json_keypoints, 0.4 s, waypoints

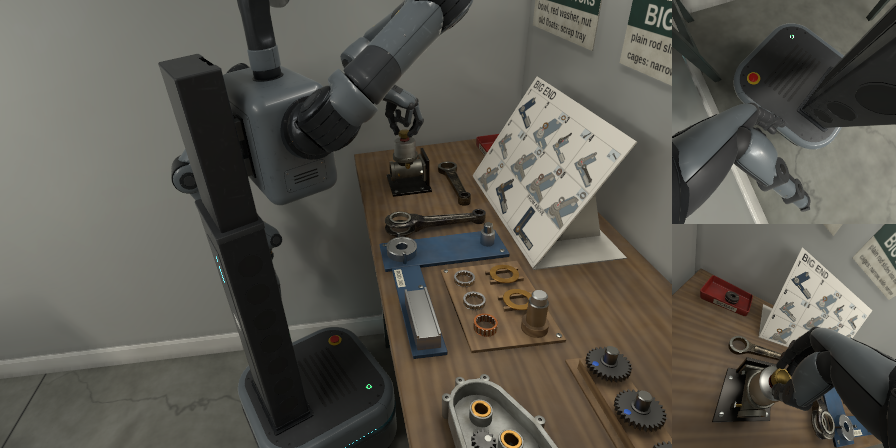R 390 -11 1024, 0 0 -100, 67 -75 0, 21, tips 16 28 123, 25 65 124, 6 66 124, -13 42 57. L -62 238 469, -75 -5 -66, -62 42 67, 96, tips 17 13 122, 29 -106 123, 6 -107 125, -18 -107 121. Base. Camera -265 -980 1501, 34 77 -54, 88 -46 -12
{"right": {"points": [390.0, -10.6, 1144.1, 376.8, 4.7, 1024.1, 404.1, -25.9, 1024.2], "thumb": [15.8, 28.2, 122.9], "index": [25.2, 65.4, 123.9], "middle": [5.6, 65.9, 124.1], "ring": [-13.5, 42.3, 56.8]}, "left": {"points": [28.2, 244.2, 548.1, -97.6, 262.0, 507.9, -26.1, 213.8, 430.3], "thumb": [16.9, 12.6, 122.0], "index": [29.1, -106.0, 123.5], "middle": [5.6, -106.9, 124.6], "ring": [-18.0, -107.0, 121.0]}, "base": [0.0, 0.0, 0.000]}

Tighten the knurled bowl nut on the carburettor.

{"right": {"points": [390.9, -10.6, 1144.0, 393.4, 1.2, 1023.9, 389.2, -24.4, 1024.1], "thumb": [19.4, 50.5, 115.3], "index": [24.3, 55.5, 120.8], "middle": [5.6, 55.5, 120.3], "ring": [-13.3, 42.0, 56.9]}, "left": {"points": [28.2, 244.0, 548.1, -97.6, 261.8, 507.9, -26.1, 213.6, 430.2]}}
